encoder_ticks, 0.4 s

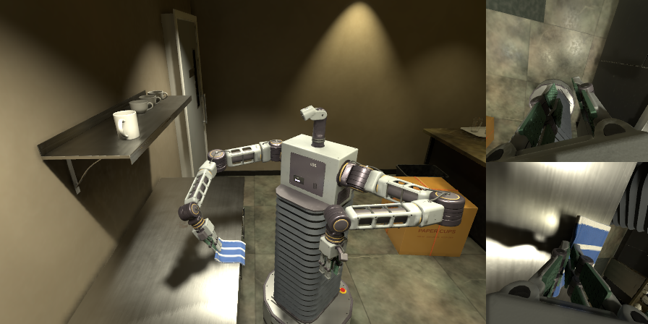R joints 87 35 -99 72 -59 84 -12, 603 -141 28, -34 36 -87, -61 62 50, 4. L joints 126 79 -121 121 -82 90 -66, 458 360 140, 0 -1 -100, 96 -27 0, 29. Torso joints 363. Camera 1216 727 944, -62 -67 -41, -73 68 -3
3042,2451,918,2870,1377,2999,1908,4,3481,2944,666,3425,1116,3066,1302,29,363

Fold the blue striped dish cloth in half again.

3043,2449,918,2863,1378,3005,1905,30,3481,2944,666,3425,1116,3066,1302,29,363
